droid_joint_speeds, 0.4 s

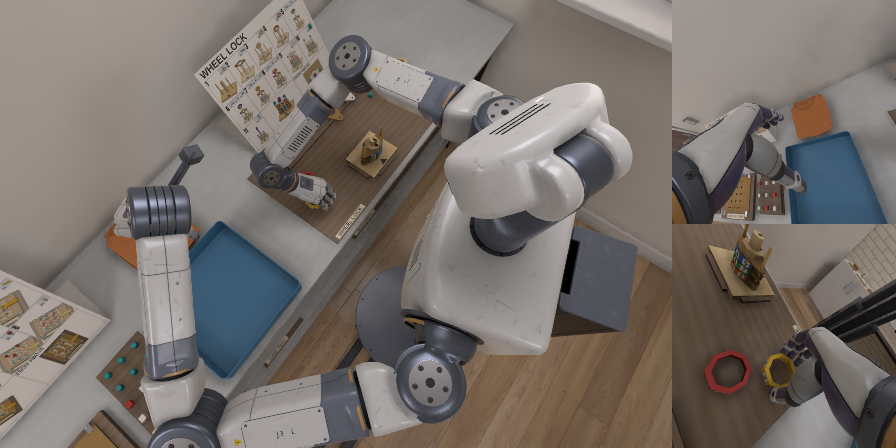R joints 80 22 -115 82 108 -89 -143, 437 -142 881, 1 0 -100, -94 -34 -1, 54, tips 15 11 125, 21 81 125, 4 81 125, -13 75 122, -28 77 110. L joints 87 37 -62 104 60 -98 57, 586 145 1243, 0 0 -100, -100 0 0, 96, tips 15 12 123, 21 -106 124, 4 -106 125, -13 -107 122, -28 -104 102. Torso joints 799. Base. Camera 185 232 1880, 15 -30 -94, -93 -37 -3

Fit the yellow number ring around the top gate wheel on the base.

[0.18, 0.76, 0.14, 0.52, 0.40, 0.35, 0.97, 0.58, 0.000, 0.000, 0.000, 0.000, 0.000, 0.000, 0.000, 0.000, 0.000, 0.000, 0.000, 0.000, 0.000, 0.000, 0.000, 0.00, 0.00, 0.00, 0.00, 0.00, 0.00, 0.00, 0.00, 0.000, 0.000, 0.000, 0.000, 0.000, 0.000, 0.000, 0.000, 0.000, 0.000, 0.000, 0.000, 0.000, 0.000, 0.000, 0.000, 0.000, 0.000, 0.000]
